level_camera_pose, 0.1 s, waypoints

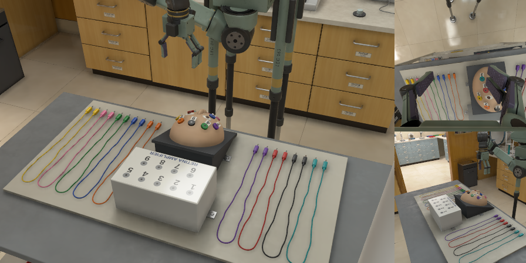R -64 669 1219, 1 100 1, 87 0 -50, 107. Base. Camera 896, -1 62 79, 100 2 0
R484667555501600501587500450107 B500500500

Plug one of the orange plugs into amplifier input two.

R479674551501600505549504413058
